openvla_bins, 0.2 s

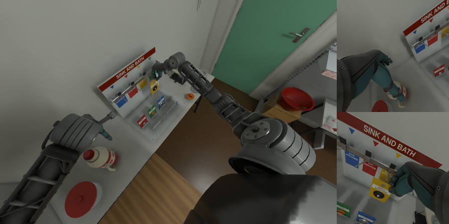R -85 -233 781, -21 51 83, -78 -60 17, 0, tips 15 39 124, 23 52 125, 6 52 125, -10 43 56. L -285 75 472, 0 48 88, 79 54 -29, 96, tips 15 12 123, 21 -106 124, 4 -106 125, -13 -107 122. Camera 872, 0 -48 -88

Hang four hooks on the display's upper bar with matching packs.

125 126 130 125 128 128 0 128 128 128 128 128 128 128 128 128 128 128 128 128 128 128 128 128 128 255 128 128 128 128 128 128 128 128 128 128 128 128
